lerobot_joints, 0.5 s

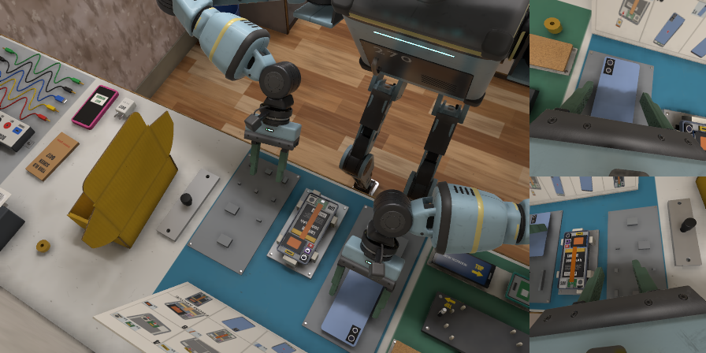R joints 140 50 -117 135 -128 66 87, 493 -180 949, 62 11 -77, 17 -99 0, 50. L joints 107 28 -89 97 -139 75 76, 640 106 888, 65 0 -76, 0 -100 0, 84. Torso joints 391. Base. Camera 882 154 1836, -37 -33 -87, -50 86 -11
{"right_j1.pos": 139.6, "right_j2.pos": 50.2, "right_j3.pos": -116.6, "right_j4.pos": 135.3, "right_j5.pos": -128.4, "right_j6.pos": 65.7, "right_j7.pos": 86.7, "right_grip.pos": 46, "left_j1.pos": 107.5, "left_j2.pos": 28.1, "left_j3.pos": -88.9, "left_j4.pos": 97.2, "left_j5.pos": -138.6, "left_j6.pos": 74.7, "left_j7.pos": 75.8, "left_grip.pos": 76, "t1.pos": 391.2, "forward.pos": 0.0, "left.pos": 0.0, "turn_left.pos": 0.0}

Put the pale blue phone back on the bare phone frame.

{"right_j1.pos": 143.3, "right_j2.pos": 61.6, "right_j3.pos": -119.6, "right_j4.pos": 131.4, "right_j5.pos": -123.6, "right_j6.pos": 57.1, "right_j7.pos": 69.1, "right_grip.pos": 46, "left_j1.pos": 107.4, "left_j2.pos": 28.1, "left_j3.pos": -88.9, "left_j4.pos": 97.3, "left_j5.pos": -138.6, "left_j6.pos": 74.6, "left_j7.pos": 75.8, "left_grip.pos": 76, "t1.pos": 391.5, "forward.pos": -0.1, "left.pos": -0.1, "turn_left.pos": 0.0}
